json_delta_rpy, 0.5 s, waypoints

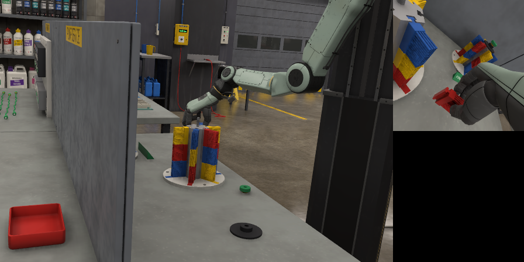R 2 -593 128, -14 -11 -98, 65 -76 0, 14, tips 20 39 148, 31 71 150, 8 72 149, -13 49 70. Base. Camera 1351 322 510, -81 -55 -23, -57 82 7

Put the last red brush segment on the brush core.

{"arm": {"position": {"x": 90.7, "y": -14.2, "z": 73.7}, "rotation": {"roll": 0.5, "pitch": -0.2, "yaw": 22.5}, "grip": 0.00, "thumb": {"thumb_x": 1.9, "thumb_y": 18.9, "thumb_z": -5.9}, "index": {"index_x": -2.4, "index_y": -10.6, "index_z": -4.0}, "middle": {"middle_x": -0.9, "middle_y": -8.2, "middle_z": -3.6}, "ring": {"ring_x": 0.0, "ring_y": 2.8, "ring_z": -3.1}}}
